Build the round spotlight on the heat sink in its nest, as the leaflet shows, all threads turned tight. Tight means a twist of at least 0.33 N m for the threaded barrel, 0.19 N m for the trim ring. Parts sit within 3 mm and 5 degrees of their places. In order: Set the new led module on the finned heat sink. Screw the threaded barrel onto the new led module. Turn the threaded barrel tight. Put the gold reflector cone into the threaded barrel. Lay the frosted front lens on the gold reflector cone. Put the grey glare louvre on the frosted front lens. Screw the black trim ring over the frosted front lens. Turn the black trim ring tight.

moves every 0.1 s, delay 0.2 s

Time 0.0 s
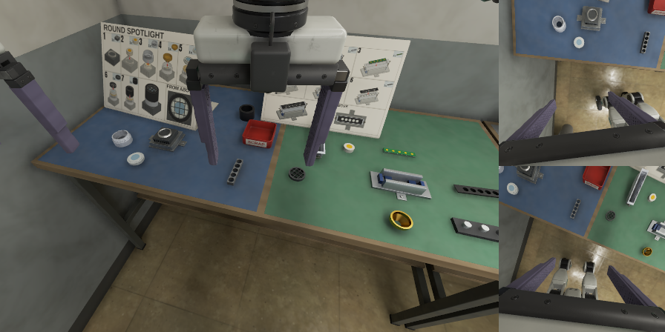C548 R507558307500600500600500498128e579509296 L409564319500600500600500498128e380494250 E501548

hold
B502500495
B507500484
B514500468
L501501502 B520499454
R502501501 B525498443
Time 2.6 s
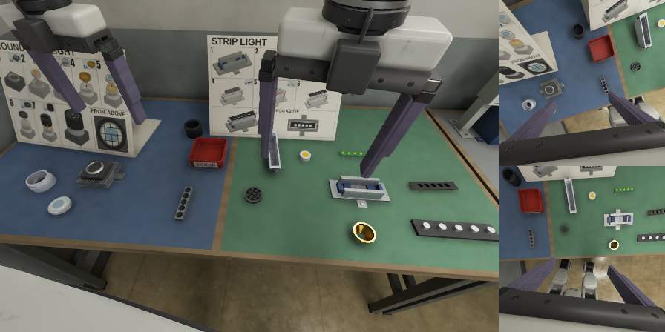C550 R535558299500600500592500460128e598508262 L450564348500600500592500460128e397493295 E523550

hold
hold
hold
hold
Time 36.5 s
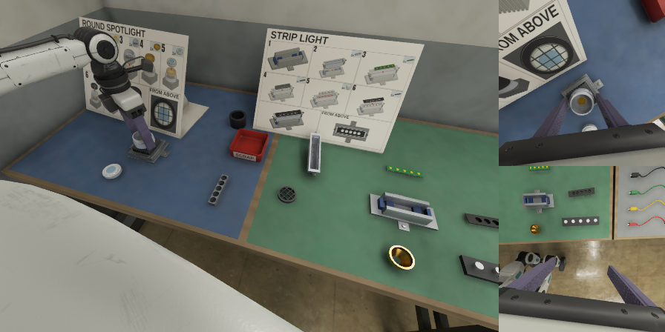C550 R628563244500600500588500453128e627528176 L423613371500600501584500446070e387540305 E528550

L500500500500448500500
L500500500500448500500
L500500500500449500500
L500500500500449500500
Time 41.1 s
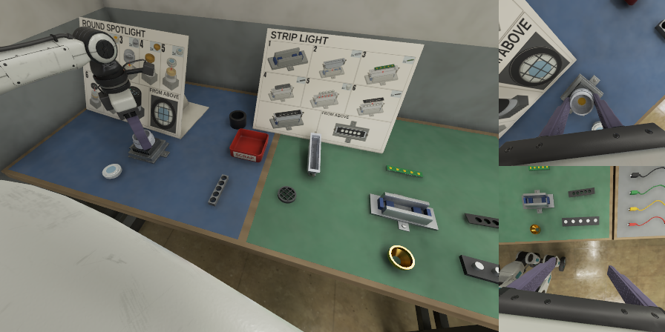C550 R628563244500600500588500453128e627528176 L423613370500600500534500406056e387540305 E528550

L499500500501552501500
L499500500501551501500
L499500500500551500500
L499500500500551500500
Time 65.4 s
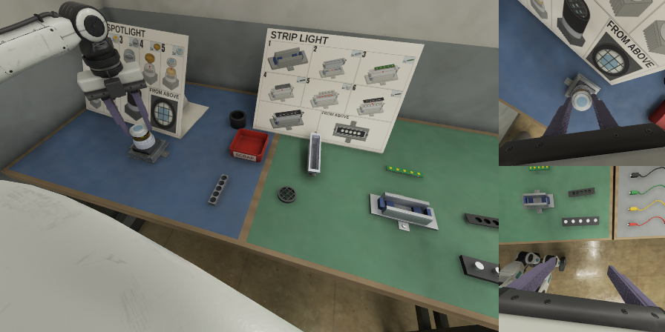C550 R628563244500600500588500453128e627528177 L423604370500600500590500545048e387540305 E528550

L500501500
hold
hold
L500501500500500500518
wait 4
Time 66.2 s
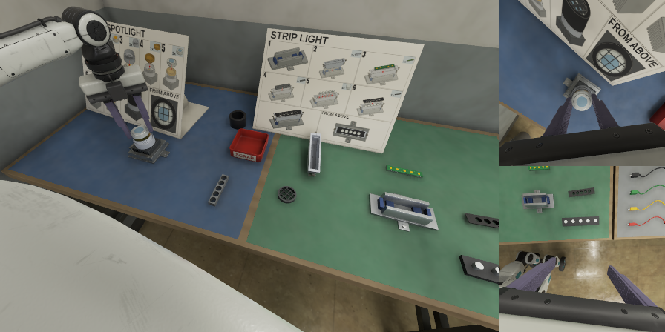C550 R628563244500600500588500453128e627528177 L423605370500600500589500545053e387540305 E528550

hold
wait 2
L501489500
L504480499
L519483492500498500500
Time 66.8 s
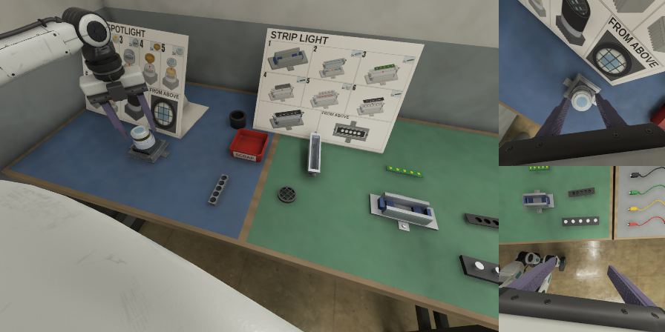C550 R628563244500600500588500453128e627528176 L423603370500600500589500545066e387540305 E528550

L536491486500496500503e506498508
L545499482500494500500e509501510
L548503481500494500504
L549506480499495500500
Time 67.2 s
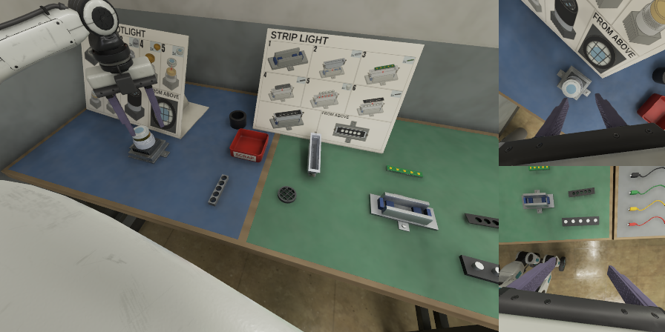C550 R628563244500600500588500453128e627528177 L437599365500600501587500550066e389540308 E528550

L550506481499494500500
L549505480500494499500
L549505480500495499503
L549505481500494500500
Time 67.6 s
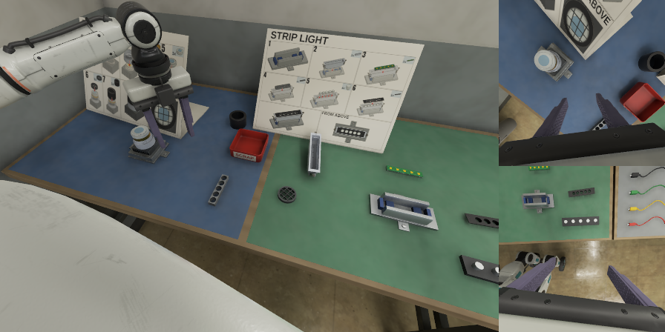C550 R628563244500600500588500453128e627528177 L462601355500600501581500558073e397545315 E528550

L549505481500494500500e531509519
L549505480500495499500e534507518
L549505481500495499503
L549505481499494499500
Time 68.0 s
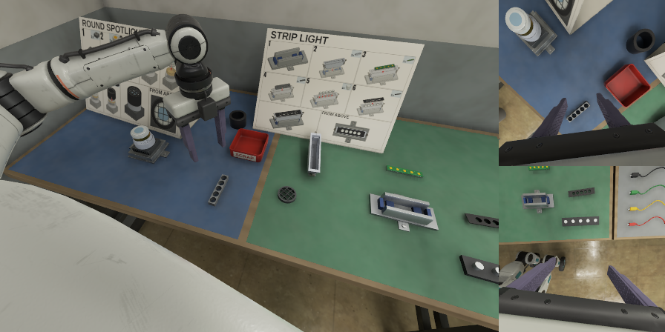C550 R628563244500600500588500453128e627528177 L481603347499600501577500564073e411549323 E528550

L549505481500494499500
L549505480500495500500
L549505480500495500503
L549505481500494499500e545504505
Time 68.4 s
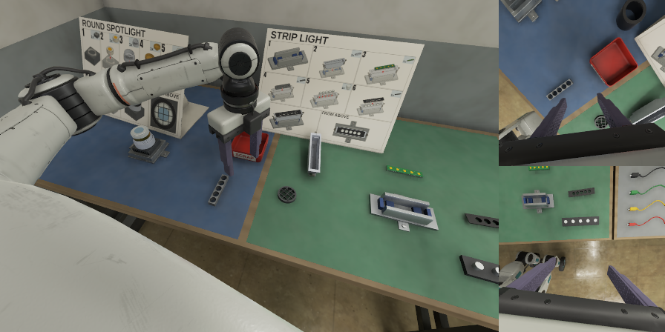C550 R628563244500600500588500453128e627528177 L503606338499600500571500571076e431554329 E528550

L547506481500494499500
L539512485500496499500
L528518489500497499500
L514519494
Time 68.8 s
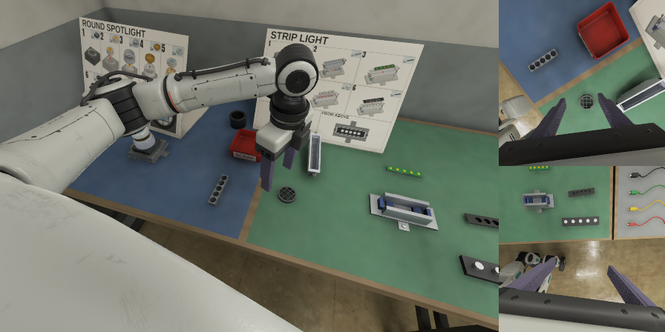C550 R628563244500600500588500453128e627528177 L525610330499600500564501577079e450557330 E528550

L504516498
L501509500
hold
hold
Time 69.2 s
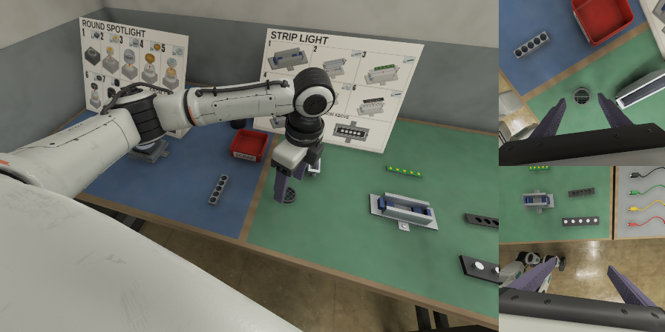C550 R628563244500600500588500453128e627528176 L527616329500600500564500577079e453560329 E528550

hold
L500508500500500500497
L500515500500500500490
L500516500
L500514500
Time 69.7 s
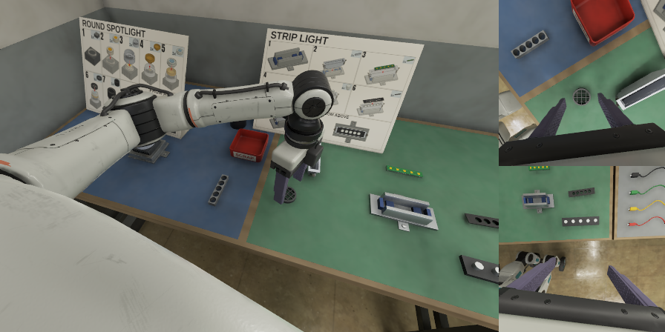C550 R628563244500600500588500453128e627528177 L527619329500600500564500577079e453561328 E528550

L500509500
hold
hold
L500500500500500500470
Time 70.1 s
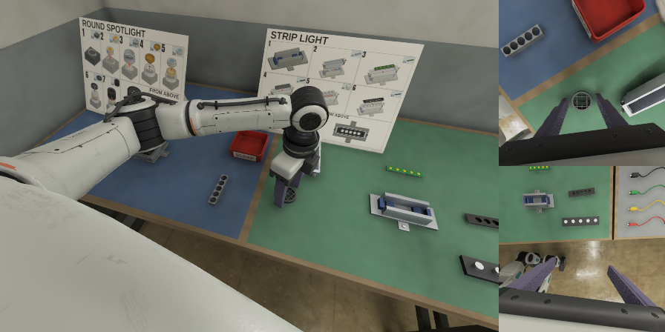C550 R628563244500600500588500453128e627528176 L527623329500600500564500577069e452563327 E528550

hold
hold
hold
hold
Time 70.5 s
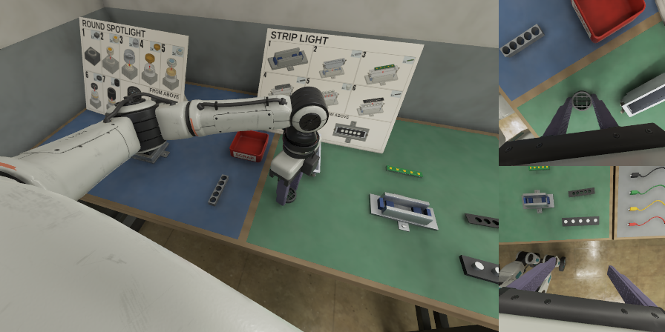C550 R628563244500600500588500453128e627528176 L527623329500600500564500577047e452563327 E528550

hold
L500489500
L498478501
L491468504500499500500e493484506
L480464507500497500500e484481507
L467471513500495500500
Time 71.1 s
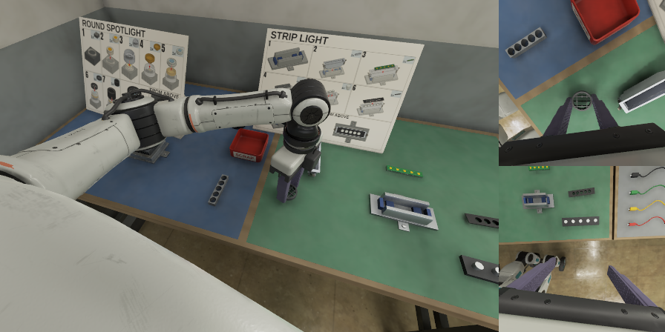C550 R628563244500600500588500453128e627528177 L526617329500600500564500577047e451559329 E528550

L457484517500493501500
L452491519499493501500
L451494519499493501500
L451495520500493501500
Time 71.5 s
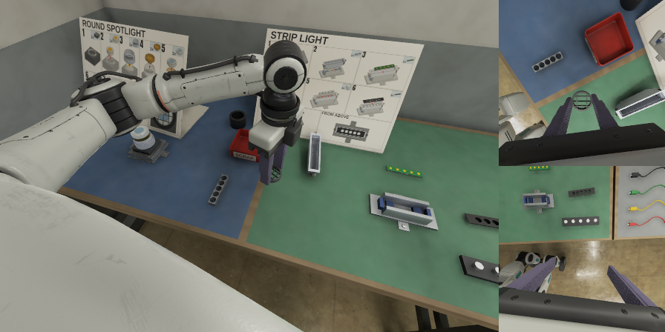C550 R628563244500600500588500453128e627528176 L511606335501600500557499582047e435555330 E528550

L451495519500493501500
L451494519500493500500
L452494519500493500500e460486485
L452495520500493501500
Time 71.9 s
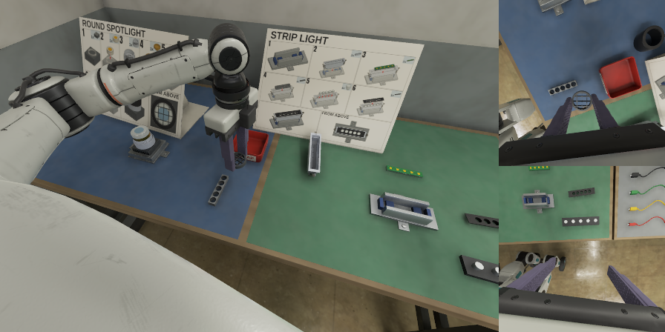C550 R628563244500600500588500453128e627528176 L489603344500600500547500588047e415552324 E528550

L451494520500493501500
L451494519500493500500
L452495519500493500500
L451495520500492501500
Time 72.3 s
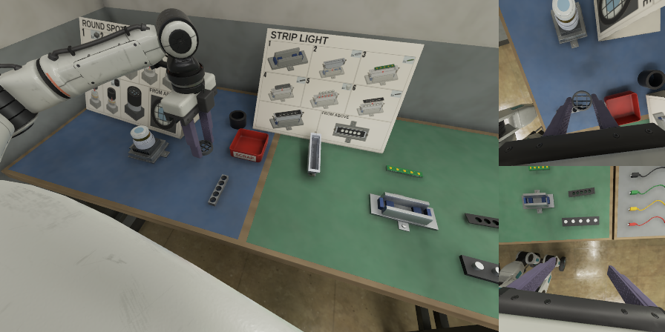C550 R628563244500600500588500453128e627528176 L467601353500600500538500593047e400546317 E528550

L451494519500493501500
L452494519500493500500
L452494519500493500500
L453495519501493501500
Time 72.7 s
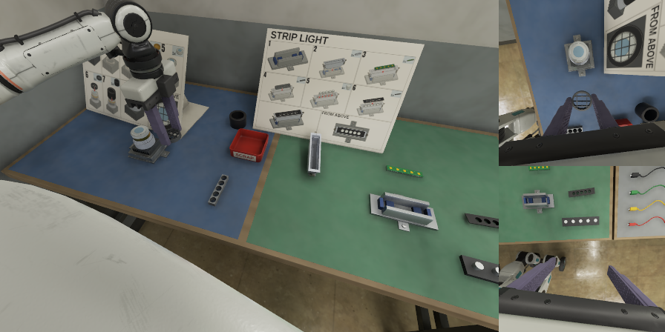C550 R628563244500600500588500453128e627528176 L445598362500600500527500596047e391542309 E528550

L457497518501493501500
L471504512
L486511505500498501500
L495510501
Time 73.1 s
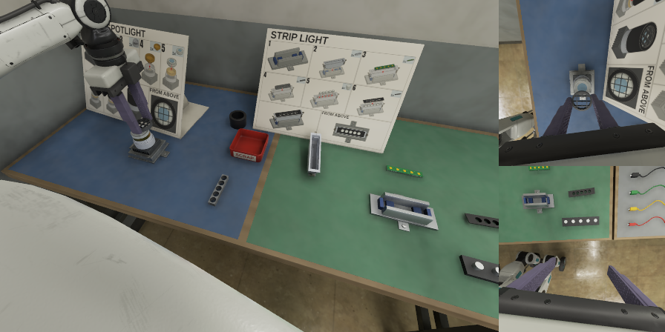C550 R628563244500600500588500453128e627528176 L425597370501600500517500599047e387540305 E528550

hold
hold
hold
hold
